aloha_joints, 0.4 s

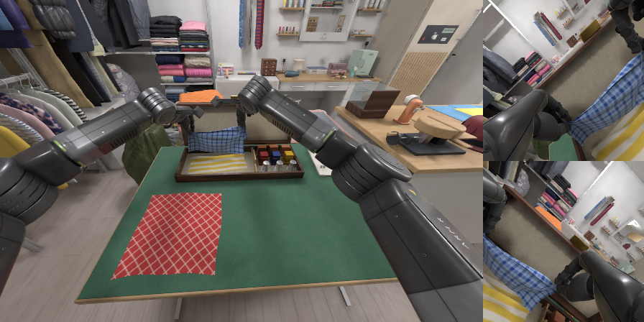R joints 98 11 -69 61 41 -68 43, 749 -37 979, 29 0 -96, 95 11 29, 0, tips 14 40 125, 24 48 125, 6 52 125, -10 43 56, -22 42 51. L joints 101 30 -81 71 53 -57 42, 750 169 952, 30 0 -95, -95 10 -30, 0, tips 15 -39 125, 23 -52 126, 2 -47 125, -10 -43 56, -22 -42 51. Torso joints 179. Base. Head -3 30. Camera 172 -4 1270, 77 -4 -64, -5 -100 1
[1.763, 0.532, -1.411, 1.241, 0.920, -0.989, 0.730, 0.00, 0.015, -0.039, 0.125, 0.023, -0.052, 0.126, 0.002, -0.047, 0.125, -0.010, -0.043, 0.056, -0.022, -0.042, 0.051, 1.717, 0.187, -1.196, 1.066, 0.717, -1.185, 0.745, 0.00, 0.014, 0.040, 0.125, 0.024, 0.048, 0.125, 0.006, 0.052, 0.125, -0.010, 0.043, 0.056, -0.022, 0.042, 0.051, 0.179, 0.000, 0.000, 0.000, -0.051, 0.524]

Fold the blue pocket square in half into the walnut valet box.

[1.751, 0.494, -1.406, 1.158, 0.921, -0.947, 0.694, 0.00, 0.017, -0.062, 0.115, 0.021, -0.041, 0.121, 0.005, -0.038, 0.119, -0.010, -0.043, 0.056, -0.021, -0.042, 0.051, 1.713, 0.159, -1.194, 0.989, 0.708, -1.131, 0.719, 0.00, 0.017, 0.063, 0.116, 0.020, 0.037, 0.120, 0.005, 0.043, 0.120, -0.010, 0.043, 0.056, -0.021, 0.042, 0.051, 0.179, 0.000, 0.000, 0.000, -0.050, 0.524]
